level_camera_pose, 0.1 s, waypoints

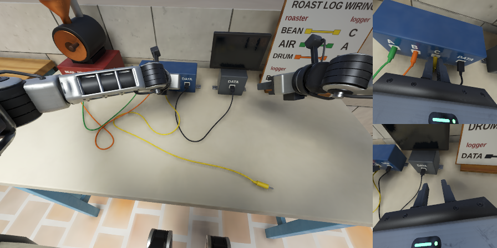R 254 291 404, -19 64 74, 97 0 25, 32. L -69 359 509, 8 64 76, 99 0 -10, 11. Base. Head 5 50. Camera 415, 0 76 64, 100 0 0
R564573351481564574597500525032 L483590377508564576599500490011 B500500500 E500500

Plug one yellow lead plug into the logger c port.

R563573351481564574597500525032 L483590380508564576599500490000 E497498
